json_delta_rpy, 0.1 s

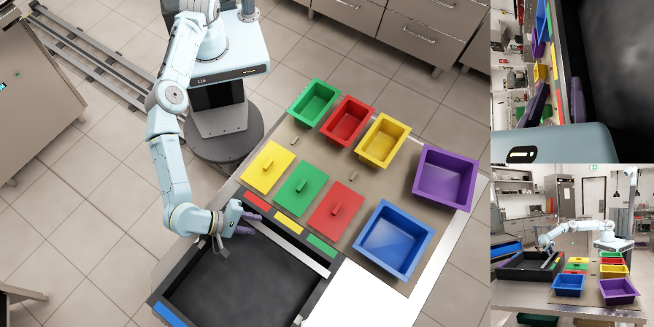R 802 12 94, 23 87 -43, 42 -49 -77, 38. Camera 1095 -10 1081, -45 4 -89, 20 98 -6

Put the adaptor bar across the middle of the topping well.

{"arm": {"position": {"x": 0.8, "y": -2.0, "z": -0.7}, "rotation": {"roll": -0.7, "pitch": -0.9, "yaw": 0.0}}}
